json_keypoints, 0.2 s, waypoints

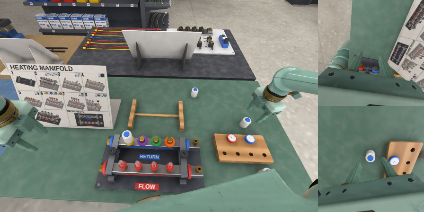R 361 -513 101, 0 0 -100, -100 2 0, 58. L 371 301 223, 0 1 -100, 96 -27 0, 47. Base. Camera 105 -18 631, 59 -14 -79, -23 -97 0
{"right": {"points": [360.2, -513.4, 220.8, 399.5, -514.2, 101.0, 321.7, -512.4, 100.7]}, "left": {"points": [371.2, 299.9, 343.1, 403.2, 291.6, 222.9, 338.8, 309.8, 223.2]}, "base": [0.0, 0.0, 0.000]}

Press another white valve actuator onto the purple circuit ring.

{"right": {"points": [359.1, -513.8, 212.4, 398.7, -515.0, 92.6, 320.8, -513.2, 92.2]}, "left": {"points": [371.5, 299.9, 342.7, 403.4, 291.8, 222.6, 339.0, 310.0, 222.9]}}
